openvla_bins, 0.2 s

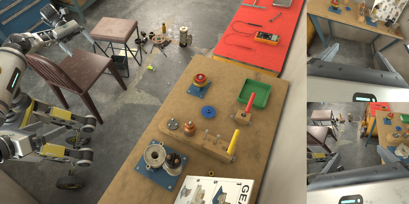R -333 82 616, 47 -29 84, 88 7 -47, 110. L -324 -248 869, 68 73 3, -63 61 -49, 110. Base. Camera 731, -11 -56 -82

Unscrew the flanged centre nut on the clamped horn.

128 128 128 128 128 128 255 128 128 128 128 128 128 255 172 128 128
